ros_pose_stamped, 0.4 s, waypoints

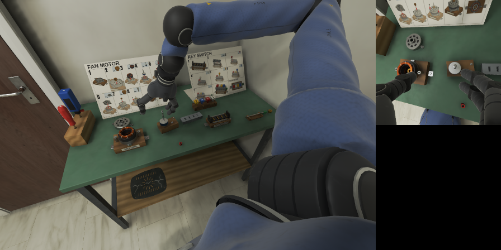R 621 -273 164, 40 13 -91, -22 -95 -23, 94, tips 0 -59 177, 15 57 178, -15 58 178. Base. Camera 119 -58 570, 57 -45 -69, -62 -79 0
pose: {position: {x: 0.6210, y: -0.2729, z: 0.1638}, orientation: {x: -0.968, y: 0.132, z: -0.194, w: 0.092}}
gripper: {position: 0.0938}
thumb: {thumb_x: 0.0000, thumb_y: -0.0587, thumb_z: 0.1766}
index: {index_x: 0.0152, index_y: 0.0574, index_z: 0.1784}
middle: {middle_x: -0.0152, middle_y: 0.0578, middle_z: 0.1783}
base: {forward: 0.0000, left: 0.0000, turn_left: 0.000}

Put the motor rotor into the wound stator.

pose: {position: {x: 0.6409, y: -0.3093, z: 0.1544}, orientation: {x: -0.958, y: 0.191, z: -0.192, w: 0.092}}
gripper: {position: 0.0944}
thumb: {thumb_x: 0.0000, thumb_y: -0.0589, thumb_z: 0.1766}
index: {index_x: 0.0152, index_y: 0.0584, index_z: 0.1784}
middle: {middle_x: -0.0152, middle_y: 0.0581, middle_z: 0.1785}
